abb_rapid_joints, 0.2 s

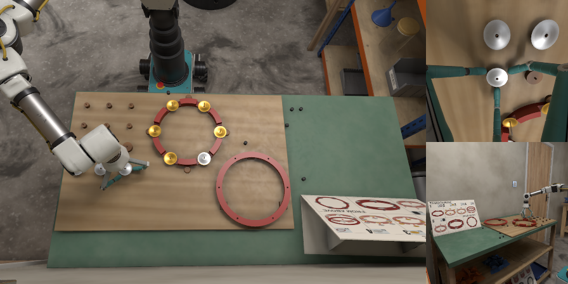R joints 104 26 -114 71 -76 73 71, 652 -92 3, 0 0 -100, -87 49 0, 49, tips 0 -31 170, 27 16 170, -27 16 170. Torso joints 256. Base. Camera 898 151 1020, -33 5 -94, 0 100 6
MoveAbsJ [104.3,25.6,-114.3,70.6,-76.4,72.5,71.0], vmax, fine, tool0;
g_MoveTo 49.5;
Set_thumb [0.0,-30.9,169.9];
Set_index [27.1,15.7,170.1];
Set_middle [-26.9,15.7,169.9];
Set_torso [256.3];
Set_base [0.0,0.0,0.0];

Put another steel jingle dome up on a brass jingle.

MoveAbsJ [104.3,25.7,-114.3,70.7,-76.5,72.5,71.0], vmax, fine, tool0;
g_MoveTo 42.0;
Set_thumb [0.0,-25.9,167.9];
Set_index [23.1,13.7,168.1];
Set_middle [-22.9,12.7,167.9];
